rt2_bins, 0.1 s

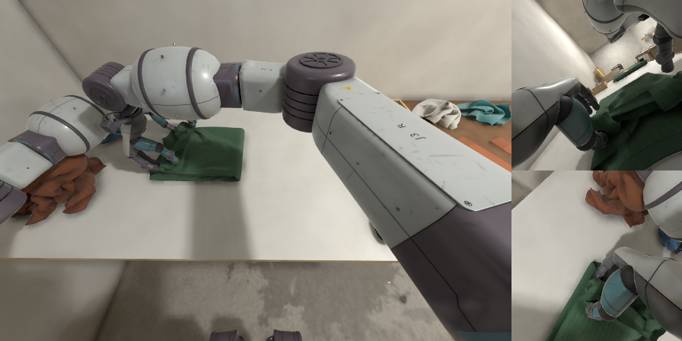R 616 300 48, 0 -55 -83, 4 83 -55, 56, tips 21 20 153, 30 96 155, 6 96 154. L 810 282 46, 0 -60 -80, -3 80 -60, 57, tips 21 -19 153, 30 -96 155, 6 -96 155. Base. Head 0 52. Camera 235 0 496, 62 0 -79, 0 -100 0

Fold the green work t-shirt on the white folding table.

0 128 128 128 128 128 128 135 128 128 128 128 128 128 128 128 128 128 129 128 128 128 128 135 128 127 128 128 128 128 128 128 128 128 128 128 128 128
